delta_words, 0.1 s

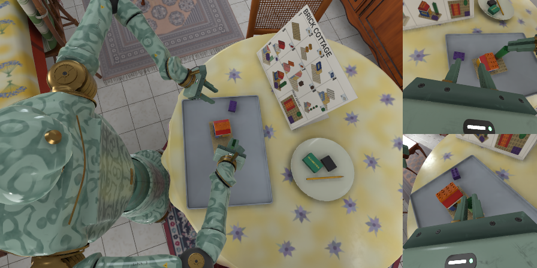R 139 929 207, 29 61 74, 93 0 -37, 12. L 53 880 386, 74 64 -21, -27 -1 -96, 40. Base. Camera 1039, 1 97 25, 100 -1 0

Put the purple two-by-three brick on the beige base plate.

R right 1 up 19 near 3 cw 1 L right 15 down 6 away 2 ccw 1 open 17 B500500500
